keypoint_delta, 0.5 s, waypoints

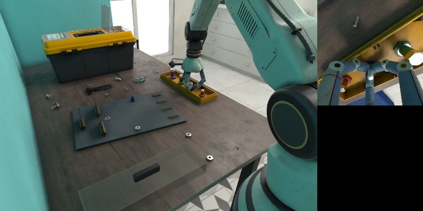R 142 438 846, 0 100 -2, 54 2 84, 8, tips 0 -11 132, 10 8 132, -12 5 133. Base. Camera 453, -1 53 85, 100 1 0

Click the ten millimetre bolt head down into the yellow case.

R500500500487500479513500520t500482500i509503500m492506500
